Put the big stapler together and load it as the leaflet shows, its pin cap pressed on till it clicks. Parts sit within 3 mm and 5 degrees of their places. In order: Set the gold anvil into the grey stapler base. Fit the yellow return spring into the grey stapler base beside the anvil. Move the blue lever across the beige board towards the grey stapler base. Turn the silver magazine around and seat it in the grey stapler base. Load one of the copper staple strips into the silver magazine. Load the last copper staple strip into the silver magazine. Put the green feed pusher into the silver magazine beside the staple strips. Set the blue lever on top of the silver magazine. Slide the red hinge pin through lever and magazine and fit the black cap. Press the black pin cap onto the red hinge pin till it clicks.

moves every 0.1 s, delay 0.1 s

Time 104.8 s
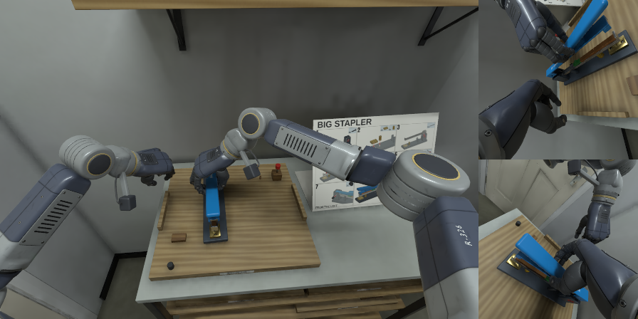C541 R479613350497599513401499486028t515526624i524569626m506569625r490543556l478542551e572565309 L442613357476591535417500444011t515471624i515435625m506456574r490460566l478461560e388599273

R501507500
R501507499
R501508499
R501507499
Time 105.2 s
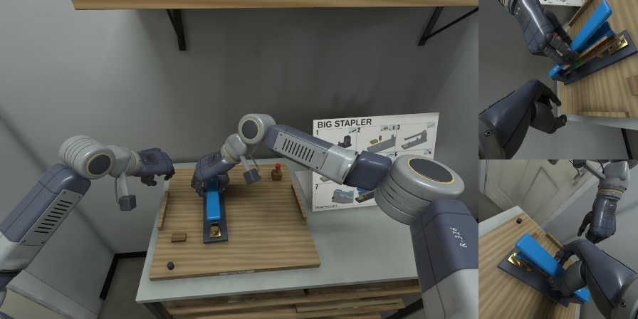C541 R479617351497599513401499486028t515526624i524569626m506569625r490543556l478542551e571568309 L442613357476591535417500444011t515471624i515435625m506456574r490460566l478461560e388599273

R501505500
hold
R501500499
hold
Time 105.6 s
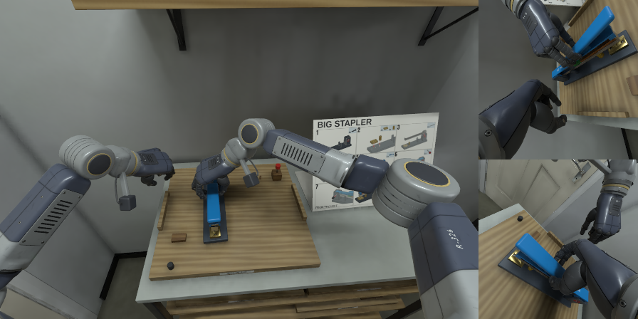C541 R479620351497599513401499486028t515526624i524569626m506569625r490543556l478542551e571569309 L442613357476591535417500444011t515471624i515435625m506456574r490460566l478461560e388599273

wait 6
R500500499
R499501499e497497501
R499502498
R500502498
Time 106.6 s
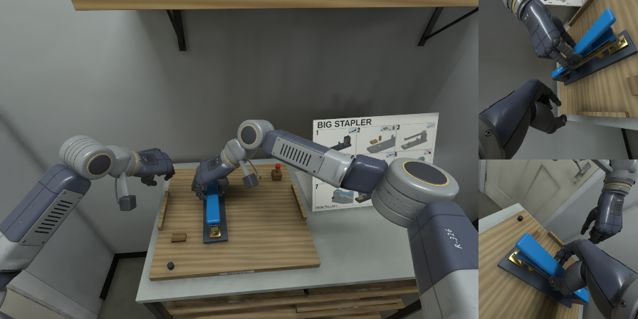C541 R479621351497599513401499486028t515526624i524569626m506569625r490543556l478542551e571569309 L442613357476591535417500444011t515471624i515435625m506456574r490460566l478461560e388599272

R501503498
R501502499
R501501499
hold
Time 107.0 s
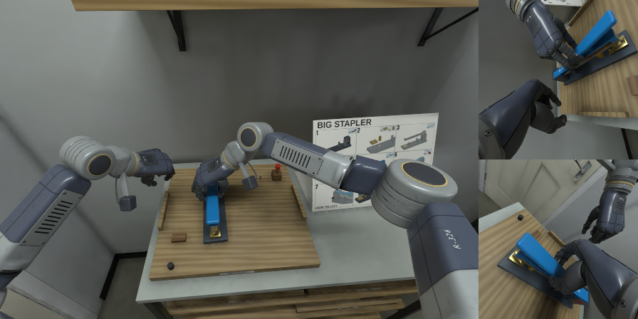C541 R479622351497599513401499486028t515526624i524569626m506569625r490543556l478542551e571570309 L442614357476591535417500444011t515471624i515435625m506456574r490460566l478461560e388599272

hold
R501500498t502518495i499490497m500491497
Rt501506499i500497499m500497499
Rt500499500i500501500m500501500
Rt500498500i500502500m500502500
Rt500497500i500503500m500503500
Rt500496500i500504500m500504500
Rt500494500i500505500m500505500r500500503l501498502
